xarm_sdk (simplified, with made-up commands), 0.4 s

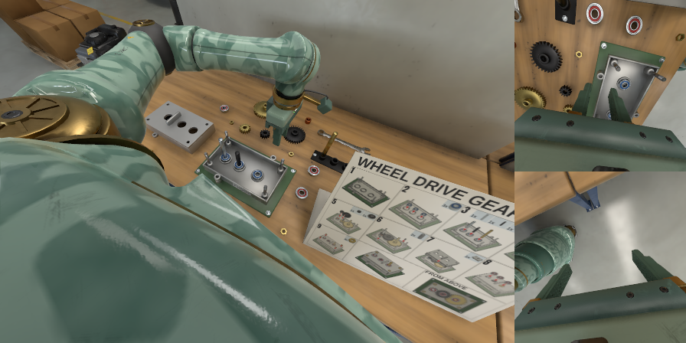R 120 -526 129, 0 -1 -100, 1 -100 1, 110. L 407 209 155, -1 1 -100, -99 -14 0, 32. Base. Head 40 60. Camera 106 43 540, 38 32 -87, 64 -77 0
right.set_servo_cartesian([120.2, -526.5, 129.5, 179.5, 0.1, 0.4])
right.set_gripper_position(850)
left.set_servo_cartesian([407.4, 208.7, 155.4, 179.7, 0.5, -82.0])
left.set_gripper_position(248)
base.move(0.0, 0.0, 0.0)
head.move(40.0, 60.1)

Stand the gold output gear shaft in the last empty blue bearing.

right.set_servo_cartesian([120.0, -526.7, 129.5, 179.6, 0.1, 0.4])
left.set_servo_cartesian([494.3, 131.3, 174.6, 180.1, 0.1, -81.9])
base.move(-0.1, 0.0, 0.0)
